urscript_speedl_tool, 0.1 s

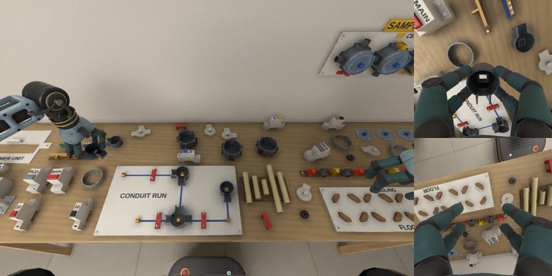R 440 404 172, 0 100 -1, -98 0 21, 58, tips 19 -37 131, 19 37 131, -19 37 131, -19 -37 131. L -389 500 341, 0 100 0, 42 0 91, 32, tips 19 24 131, 19 -24 131, -19 -24 131, -19 24 131. Base. Head 0 52. Camera 1476, 0 79 61, 100 0 0

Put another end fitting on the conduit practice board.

speedl(in_tool([-0.001, 0.017, -0.006, 0.02, 0.00, 0.00]), a=5) # right
rq_move(122) # right
set_thumb([0.000, 0.000, 0.000]) # right
set_index([0.000, 0.000, 0.000]) # right
set_middle([0.000, 0.000, 0.000]) # right
set_ring([0.000, 0.000, 0.000]) # right
speedl(in_tool([0.013, -0.003, 0.006, 0.00, 0.00, 0.00]), a=5) # left
rq_move(216) # left
set_thumb([0.000, 0.000, 0.000]) # left
set_index([0.000, 0.000, 0.000]) # left
set_middle([0.000, 0.000, 0.000]) # left
set_ring([0.000, 0.000, 0.000]) # left
set_base([-0.010, -0.052, 0.07])
set_head([0.00, 0.00])
